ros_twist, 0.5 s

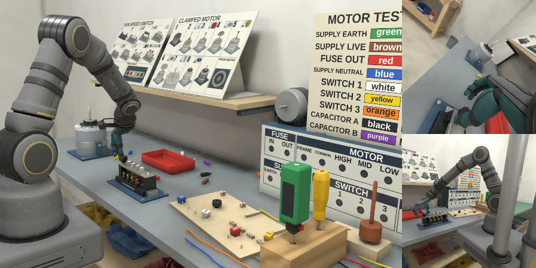R 411 286 88, 0 0 -100, 26 96 0, 39, tips 11 10 105, 20 62 105, 5 62 105. Base. Camera -135 -810 442, 61 76 -23, 78 -63 0

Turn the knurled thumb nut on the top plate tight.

twist: {linear: {x: 0.049, y: 0.010, z: -0.001}, angular: {x: 0.00, y: 0.00, z: 0.00}}
gripper: {position: 0.031}
thumb: {thumb_x: 0.001, thumb_y: 0.013, thumb_z: -0.001}
index: {index_x: 0.000, index_y: 0.000, index_z: 0.000}
middle: {middle_x: 0.000, middle_y: 0.000, middle_z: 0.000}
cmd_vel: {linear: {x: 0.000, y: 0.000}, angular: {z: 0.000}}
